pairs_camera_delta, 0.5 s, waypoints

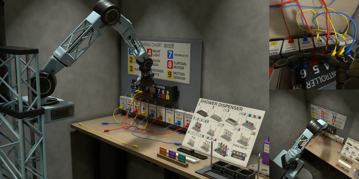R 87 31 2380, 9 75 66, -64 -46 61, 8, tips 0 -18 157, 30 126 156, 0 14 160, -30 126 155. Base. Camera 700, 0 -98 -18

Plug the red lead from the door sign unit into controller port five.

position x=+7 y=+0 z=+6 grip=-8 thumb thumb_x=+0 thumb_y=+8 thumb_z=-3 index index_x=+0 index_y=+0 index_z=+0 middle middle_x=+0 middle_y=-11 middle_z=-5 ring ring_x=+0 ring_y=+0 ring_z=+0
